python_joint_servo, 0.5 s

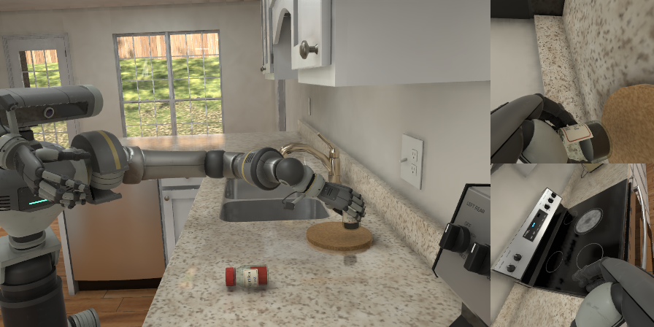R joints 111 39 -48 143 -121 93 -15, 529 -6 296, 37 90 -23, 80 -43 -42, 81, tips 13 -10 103, 18 89 104, 3 90 105, -11 90 102, -24 88 86. L joints 82 76 -52 87 34 -59 0, 688 612 78, 6 74 -67, -100 7 -1, 39, tips 13 -13 105, 18 -65 105, 3 -65 105, -10 -62 102, -23 -61 92. Torso joints 161. Camera 1205 -276 446, -70 68 -21, 71 71 -4
right.servo_j([1.931, 0.673, -0.830, 2.500, -2.113, 1.619, -0.254])
right.gripper.move(0.081)
right.move_thumb(0.013, -0.010, 0.103)
right.move_index(0.018, 0.089, 0.104)
right.move_middle(0.003, 0.090, 0.105)
right.move_ring(-0.011, 0.090, 0.102)
right.move_little(-0.024, 0.088, 0.086)
left.servo_j([1.438, 1.329, -0.915, 1.526, 0.591, -1.031, 0.000])
left.gripper.move(0.039)
left.move_thumb(0.013, -0.013, 0.105)
left.move_index(0.018, -0.065, 0.105)
left.move_middle(0.003, -0.065, 0.105)
left.move_ring(-0.010, -0.062, 0.102)
left.move_little(-0.023, -0.061, 0.092)
torso.move(0.161)

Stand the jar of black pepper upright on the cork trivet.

left.servo_j([1.451, 1.319, -0.918, 1.511, 0.608, -1.052, -0.050])
left.gripper.move(0.025)
left.move_thumb(0.013, -0.041, 0.098)
left.move_index(0.017, -0.049, 0.102)
left.move_middle(0.003, -0.056, 0.103)
left.move_ring(-0.010, -0.058, 0.101)
